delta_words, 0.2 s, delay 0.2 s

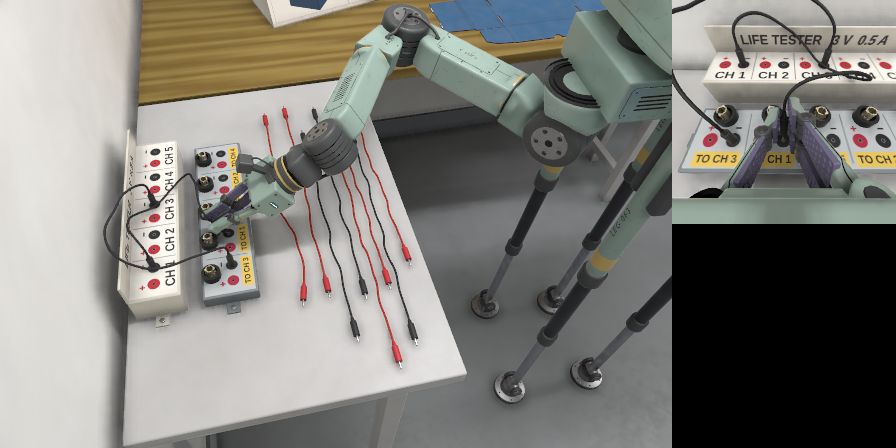R -210 707 557, -81 56 -17, -21 0 98, 10. Base. Camera 772, 0 79 61, 100 0 0

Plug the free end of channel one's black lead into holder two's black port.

R right 13 up 1 away 2 tipaway 0 close 2 B500500500
